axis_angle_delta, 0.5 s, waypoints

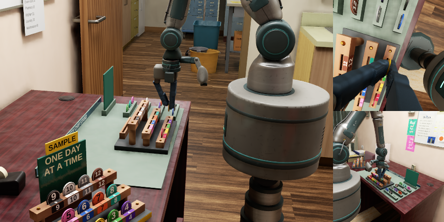R 376 37 101, 0 -1 -100, -99 -17 0, 2. Base. Camera -34 1436 616, 27 -90 -35, -95 -30 3

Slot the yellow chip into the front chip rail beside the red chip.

position: -1.6 10.0 -2.3; rotation: 0.97 0.22 0.06 0.7; gripper: 0.0
base: 0.0 0.0 0.0
